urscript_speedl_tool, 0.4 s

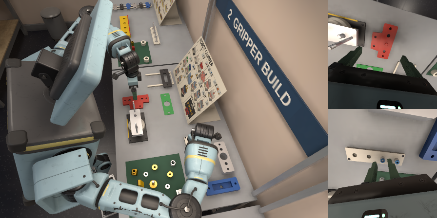R 177 912 381, 0 100 0, 50 0 -87, 29. L -137 850 722, 0 100 0, -17 0 98, 110. Base. Camera 971, 2 82 57, 100 -3 0

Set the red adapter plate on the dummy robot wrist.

speedl(in_tool([0.000, 0.000, 0.000, 0.00, 0.00, 0.00]), a=5) # right
rq_move(187) # right
speedl(in_tool([0.000, -0.002, 0.101, 0.00, 0.00, 0.00]), a=5) # left
rq_move(0) # left
set_base([0.000, 0.000, 0.000])
